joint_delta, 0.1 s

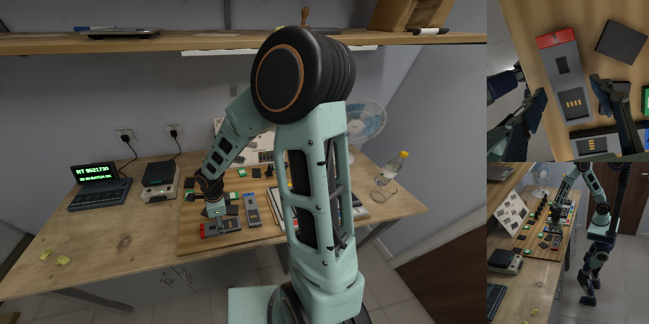R joints -12 25 25 128 -22 31 -47, 338 208 81, 0 0 -100, 98 18 0, 72. Torso joints 420. Base. Camera 4 130 703, 74 -4 -67, -5 -100 0

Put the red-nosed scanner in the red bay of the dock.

R497513493503492482504500 B500500500
